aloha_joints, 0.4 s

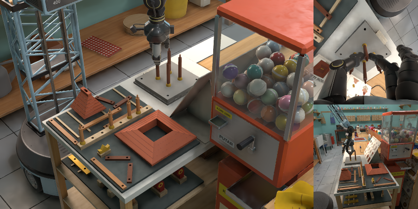R joints 16 41 30 115 -29 35 -100, 631 97 977, -5 4 -100, -68 73 7, 8, tips 0 -16 175, 30 95 176, 0 16 178, -30 95 176. Torso joints 622. Camera 1872 -1013 2041, -59 52 -62, 68 74 -2
[0.272, 0.709, 0.521, 2.001, -0.504, 0.610, -1.744, 0.06, 0.000, -0.016, 0.175, 0.030, 0.095, 0.176, 0.000, 0.016, 0.178, -0.030, 0.095, 0.176, 0.622]

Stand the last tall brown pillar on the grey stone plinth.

[0.269, 0.713, 0.517, 2.001, -0.507, 0.605, -1.741, 0.08, 0.000, -0.019, 0.175, 0.030, 0.094, 0.176, 0.000, 0.018, 0.177, -0.030, 0.094, 0.177, 0.622]
